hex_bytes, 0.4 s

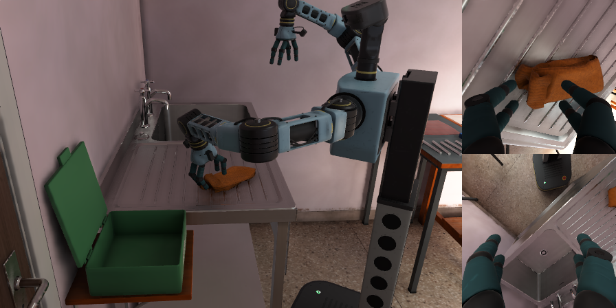R 225 274 1623, -1 100 0, -64 -1 -77, 112, tips 19 -66 131, 19 66 131, -19 66 131, -19 -66 131. L -60 584 1152, 25 94 22, 70 -34 63, 67, tips 19 41 131, 19 -42 131, -19 -41 131, -19 41 131. Base. Camera 683, 0 40 92, 100 -1 0

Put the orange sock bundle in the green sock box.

8008008008008008000008008008008008008008008008008008008007F98A47EEAEA803800672800800800800800800800800800800800800800800800
